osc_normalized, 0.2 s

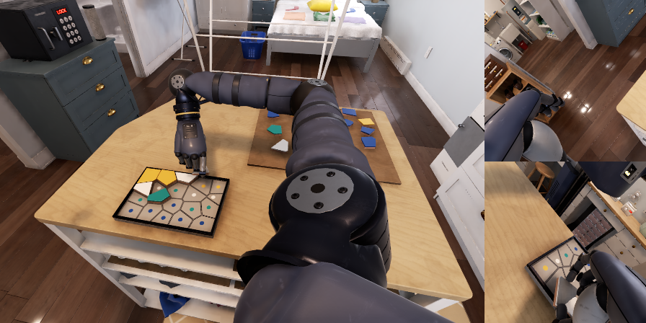R 395 -397 48, -1 1 -100, -63 77 1, 22, tips 17 21 107, 17 71 108, 6 45 63, -10 43 57, -22 41 51. L 610 -9 232, 1 0 -100, -100 0 -1, 96, tips 15 12 123, 21 -106 124, 4 -106 125, -13 -107 122, -28 -104 102. Base. Head -61 44. Camera 90 -72 496, 35 -63 -70, -88 -48 0

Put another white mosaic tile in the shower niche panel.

[0.218, 0.220, -0.004, -0.002, -0.004, 0.305, 0.86, 0.000, 0.000, 0.000, 0.000, 0.000, 0.000, 0.000, 0.000, 0.000, 0.000, 0.000, 0.000, 0.000, 0.000, 0.000, 0.000, 0.000, 0.000, 0.000, 0.000, 0.000, -1.00, 0.000, 0.000, 0.000, 0.000, 0.000, 0.000, 0.000, 0.000, 0.000, 0.000, 0.000, 0.000, 0.000, 0.000, 0.000, 0.000, 0.000, 0.000, 0.000, 0.000]
